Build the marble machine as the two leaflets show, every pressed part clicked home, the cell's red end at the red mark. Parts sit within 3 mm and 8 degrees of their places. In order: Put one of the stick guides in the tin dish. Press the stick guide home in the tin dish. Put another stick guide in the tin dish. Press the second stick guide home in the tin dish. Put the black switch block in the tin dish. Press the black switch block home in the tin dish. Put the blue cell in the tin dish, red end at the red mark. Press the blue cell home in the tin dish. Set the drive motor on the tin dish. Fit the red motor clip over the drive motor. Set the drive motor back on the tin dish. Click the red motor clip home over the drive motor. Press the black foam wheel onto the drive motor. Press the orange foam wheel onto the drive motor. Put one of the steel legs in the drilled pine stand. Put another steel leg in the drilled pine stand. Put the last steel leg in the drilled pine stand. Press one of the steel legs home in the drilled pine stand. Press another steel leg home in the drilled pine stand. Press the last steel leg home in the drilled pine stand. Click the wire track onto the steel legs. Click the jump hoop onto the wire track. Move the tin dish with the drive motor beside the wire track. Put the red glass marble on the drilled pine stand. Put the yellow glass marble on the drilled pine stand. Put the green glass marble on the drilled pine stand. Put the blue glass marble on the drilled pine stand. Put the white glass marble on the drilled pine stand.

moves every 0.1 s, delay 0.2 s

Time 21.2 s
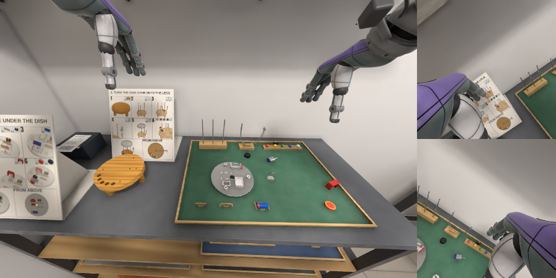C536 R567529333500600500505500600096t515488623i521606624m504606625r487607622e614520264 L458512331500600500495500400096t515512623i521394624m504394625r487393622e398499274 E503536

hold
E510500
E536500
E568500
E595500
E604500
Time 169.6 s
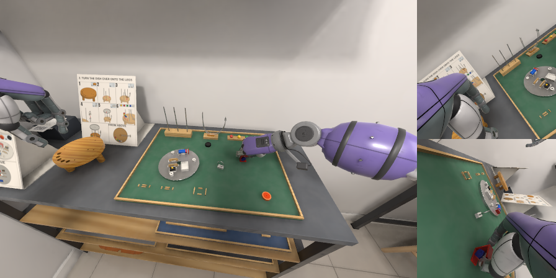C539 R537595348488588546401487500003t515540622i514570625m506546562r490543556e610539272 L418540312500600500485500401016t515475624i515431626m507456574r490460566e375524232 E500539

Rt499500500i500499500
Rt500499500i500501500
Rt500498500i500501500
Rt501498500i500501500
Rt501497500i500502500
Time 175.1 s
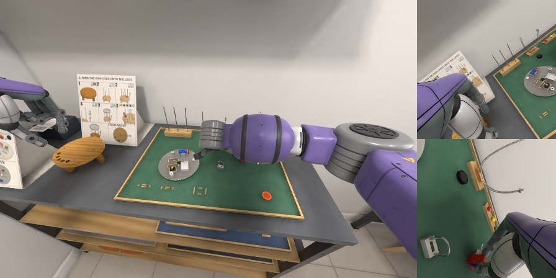C539 R532591348561579497504500600004t515532624i516558626m506544573r490540564e571541299 L418540312500600500485500401016t515475624i515431626m507456574r490460566e375524232 E500539

Rt502519494i503483494m500500497r500500497
Rt502518494m500500497
Ri503482493m500500497r500500497
hold
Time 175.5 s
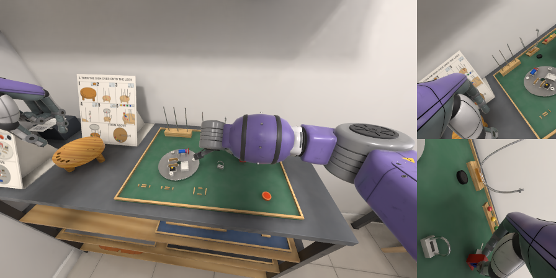C539 R532591348561579497504500600003t515534624i516559626m506544570r490540561e571541299 L418540312500600500485500401016t515475624i515431626m507456574r490460566e375524232 E500539

Rm500500497r500501497
hold
R501500500500500502500
R502498500500500505500m500500497r500501498
R504497499501500508500
R506496499501500511500
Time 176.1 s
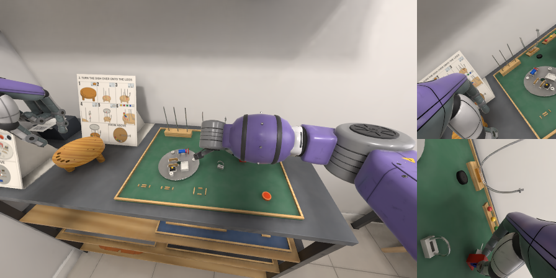C539 R532591348559580497504500600003t515533624i516559626m506544566r490541557e573541298 L418540312500600500485500401016t515475624i515431626m507456574r490460566e375524232 E500539

R508496500501501514500m500501498r500501499
R508496500501501517500
R508497500501500518500e528500486
R510497500501500518500e530500483
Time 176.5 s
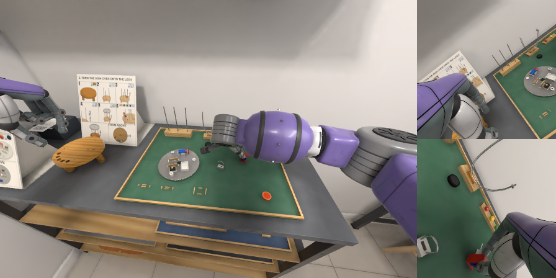C539 R534590348544590498505500600003t515533624i516559626m507545563r490543556e583542294 L418540312500600500485500401016t515475624i515431626m507456574r490460566e375524232 E500539

R510497500501501518500e530502481
R509499499501501519500
R510499499501500519500
R510499499501500518500
